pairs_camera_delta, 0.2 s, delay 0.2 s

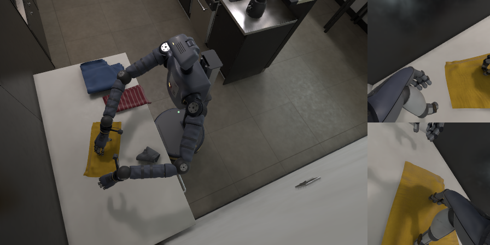R -527 166 1472, -12 43 90, -39 81 -44, 96, tips 15 -12 123, 21 104 125, 4 105 125, -13 106 122, -28 104 103. L -447 333 1295, -18 26 95, 91 -32 26, 44, tips 15 -17 124, 21 -76 125, 4 -76 125, -13 -77 122, -28 -79 110. Base. Camera 2252, 11 -41 -90

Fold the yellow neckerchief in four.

R: position x=+0 y=-2 z=+2 rotation rx=-0.7 ry=+4.5 rz=+9.5 thumb thumb_x=+1 thumb_y=+1 thumb_z=+1 index index_x=+0 index_y=+0 index_z=-1 middle middle_x=+0 middle_y=-1 middle_z=+0 ring ring_x=+0 ring_y=+0 ring_z=+0 little little_x=+0 little_y=+0 little_z=+0 | L: position x=+0 y=+0 z=+0 grip=-1 thumb thumb_x=+0 thumb_y=+0 thumb_z=+0 index index_x=+0 index_y=+1 index_z=+0 middle middle_x=+0 middle_y=+1 middle_z=+0 ring ring_x=+0 ring_y=+0 ring_z=+0 little little_x=+0 little_y=+0 little_z=+0 | base forward=+0 left=+0 turn_left=+0.0
